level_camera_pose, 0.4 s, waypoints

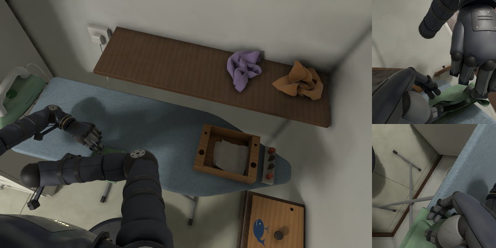R -302 919 275, 76 64 11, -58 58 57, 17, tips 15 31 124, 24 63 125, 6 63 125, -10 40 66, -22 39 59. L -282 917 362, 60 66 -46, -65 73 21, 17, tips 15 -31 124, 24 -63 126, 6 -63 125, -10 -40 66, -21 -39 60. Base. Camera 1833, 6 88 47, 100 -7 0
R425730319576564511442558557017t500500500i500500500m500500500r500500500l500500500 L430729340560566454435573521017t500500500i500500500m500500500r500500500l500500500 B500500500

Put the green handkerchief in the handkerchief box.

R418726314569571510439551560017r500500499 L419726345559567455434572520017
